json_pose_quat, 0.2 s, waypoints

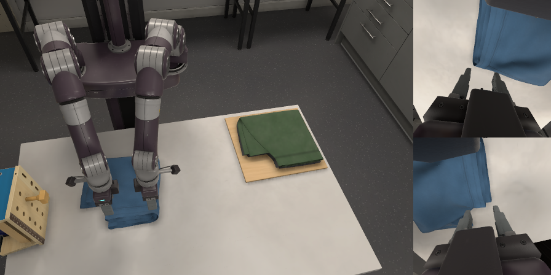R 540 -73 115, 7 0 -100, 100 1 7, 50. L 539 67 107, 7 0 -100, -100 -1 -7, 50. Base. Camera 1055 112 1139, -58 14 -80, 17 98 5
{"right": {"position": [0.540, -0.073, 0.115], "rotation": [0.026, 0.703, 0.711, 0.023], "gripper": 0.050}, "left": {"position": [0.539, 0.067, 0.107], "rotation": [0.022, -0.710, 0.703, -0.024], "gripper": 0.050}, "base": [0.000, 0.000, 0.000]}

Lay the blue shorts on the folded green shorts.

{"right": {"position": [0.490, -0.074, 0.153], "rotation": [0.036, 0.702, 0.710, 0.033]}, "left": {"position": [0.489, 0.067, 0.146], "rotation": [0.028, -0.710, 0.703, -0.030]}}
